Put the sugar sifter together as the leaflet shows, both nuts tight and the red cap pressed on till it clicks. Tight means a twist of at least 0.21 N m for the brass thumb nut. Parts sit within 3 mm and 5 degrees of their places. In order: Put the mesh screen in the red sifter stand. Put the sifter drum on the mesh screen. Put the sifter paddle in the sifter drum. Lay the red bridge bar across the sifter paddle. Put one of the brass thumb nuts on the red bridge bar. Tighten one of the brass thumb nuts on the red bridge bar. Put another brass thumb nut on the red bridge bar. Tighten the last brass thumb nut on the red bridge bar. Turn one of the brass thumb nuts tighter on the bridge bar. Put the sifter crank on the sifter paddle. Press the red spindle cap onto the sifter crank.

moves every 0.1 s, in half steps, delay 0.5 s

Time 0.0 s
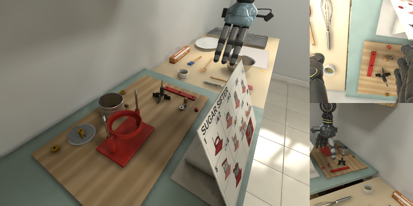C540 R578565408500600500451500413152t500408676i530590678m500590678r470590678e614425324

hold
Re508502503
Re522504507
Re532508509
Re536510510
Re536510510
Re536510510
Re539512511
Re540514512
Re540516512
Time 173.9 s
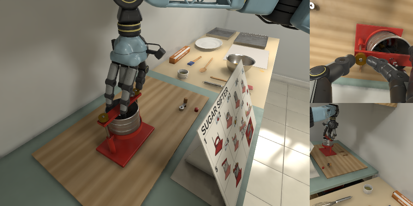C540 R483578356501600499453499412021t500476675i530602673m500520677r470595676e597516379

R500496500500524500500e500498500
R501496499500528500500
R501498499500526500500
R503498497501522499500
R502498496500514500500
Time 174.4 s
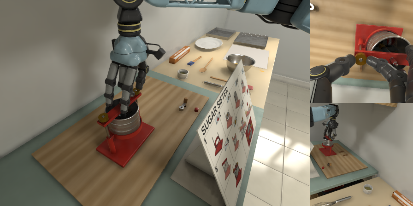C540 R483578356500600499450499413021t500476675i530598676m500520677r470595676e597516379

R503498494500506500500
hold
hold
Rt500517494m500477490
Rt500506498m500492497
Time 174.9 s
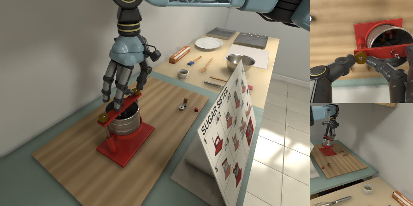C540 R483578356500600499433500426019t500476675i530598676m500519677r470595676e596514378

Rt500499500m500500501
Rm500501500
hold
R501500499t500500499m500500499
Rt500498499m500502499
Rt500494500i500509495m500508500r500510495
Rt500493500i500515491m500510500r500517491
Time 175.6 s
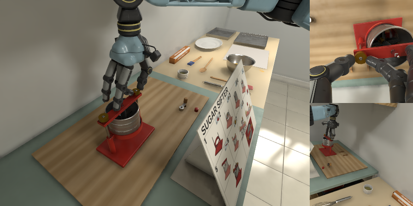C540 R483577356500600499433500426023t500474675i530598676m500520678r470595676e597514378

Rt500495501i500519487m500507501r500517490
Rt500499501i500517488m500502501r500516489
Ri500512490r500514490
Ri500507494r500511492
Ri500504497r500506495
hold
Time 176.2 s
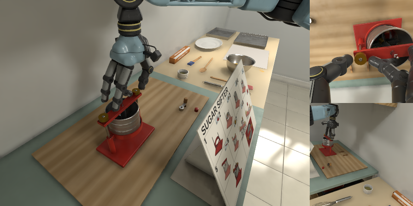C540 R483577355500600499433500426037t500468675i530608670m500529677r470607670e597514378

Ri500501499
hold
R500486500t500501500m500499500e500500500
R500464500e499490499
R501454489500494500500e497480497
